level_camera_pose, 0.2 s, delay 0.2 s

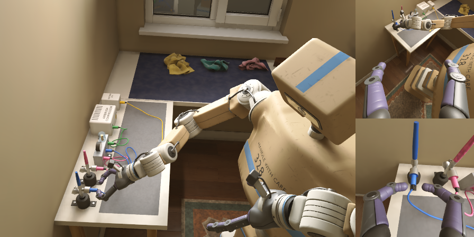R -233 850 642, -82 58 -1, -1 0 100, 27, tips 0 -22 130, 0 22 131. L 158 556 389, -41 71 57, 69 -18 71, 126, tips 0 75 146, 0 -74 147. Base. Camera 945, 4 63 78, 100 -6 0
R442713411418558499499500600027t500500500i500500500 L539639347459571557569482571126t500500500i500500500 B500500500

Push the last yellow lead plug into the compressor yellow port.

R453707417420558485481500598028i500501500
